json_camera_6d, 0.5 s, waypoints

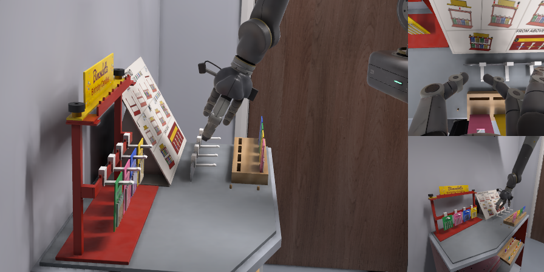R 15 -16 1653, -44 86 26, 13 -23 96, 32, tips 0 -29 176, 30 122 159, 0 26 178, -30 125 157. Base. Camera 564, 4 -96 -27
{"arm": {"position": [0.015, -0.016, 1.653], "rotation": [-0.886, -0.463, 0.011, 0.131, -0.227, 0.965], "gripper": 0.032, "thumb": [0.000, -0.029, 0.176], "index": [0.030, 0.122, 0.159], "middle": [0.000, 0.026, 0.178], "ring": [-0.030, 0.125, 0.157]}, "base": [0.000, 0.000, 0.000]}

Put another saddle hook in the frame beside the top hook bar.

{"arm": {"position": [-0.005, 0.054, 1.698], "rotation": [-0.888, -0.457, -0.062, 0.068, -0.262, 0.963], "gripper": 0.032, "thumb": [0.000, -0.029, 0.176], "index": [0.030, 0.126, 0.156], "middle": [0.000, 0.027, 0.178], "ring": [-0.030, 0.125, 0.157]}, "base": [0.000, 0.000, 0.000]}
